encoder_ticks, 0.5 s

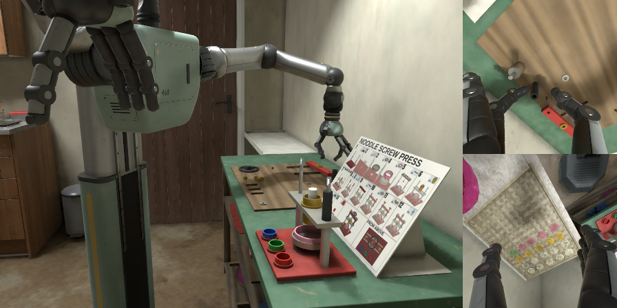R joints 4 139 -11 102 -73 46 13, 376 -545 440, 0 0 -100, 0 100 0, 126, tips 0 -75 145, 23 74 147, 0 74 147, -23 74 147. L joints 112 67 -131 81 -71 12 92, 492 554 148, -1 0 -100, -98 17 1, 35, tips 0 27 145, 23 -98 133, 0 -26 147, -23 -101 131. Torso joints 748. Base. Camera 677 -848 469, -39 89 -22, 92 40 -1
2097,3624,1927,3209,1217,2573,2191,126,0,-75,145,23,74,147,0,74,147,-23,74,147,3326,2815,552,2967,1235,2184,3096,35,0,27,145,23,-98,133,0,-26,147,-23,-101,131,748,0,0,2048

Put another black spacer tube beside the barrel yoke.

2099,3625,1927,3209,1216,2575,2190,126,0,-75,145,23,74,147,0,74,147,-23,74,147,3199,2769,593,2778,1289,2233,2987,35,0,27,145,23,-102,129,0,-25,147,-23,-103,129,748,0,0,2048
